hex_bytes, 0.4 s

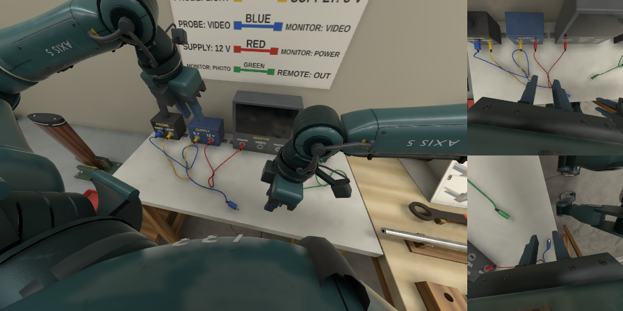R 89 344 186, -14 99 3, -28 -2 -96, 29. L -102 209 347, 16 94 32, 89 0 -45, 30. Base. Head 26 46. Camera 1298, 0 72 70, 100 0 0

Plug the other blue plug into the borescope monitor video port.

530835A818AF6DAAFDBCF8098917BD800800800BAA800800800800800
